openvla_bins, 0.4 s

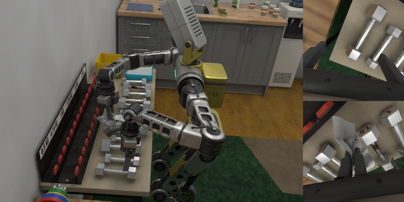R -193 73 1456, 6 90 44, 45 -41 79, 6. L -106 221 1201, -19 85 49, -18 -52 84, 110. Base. Camera 942, 5 -86 -52

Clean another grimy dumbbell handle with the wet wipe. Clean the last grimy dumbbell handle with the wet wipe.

160 130 147 139 75 117 15 128 128 128 128 128 128 255 128 128 128
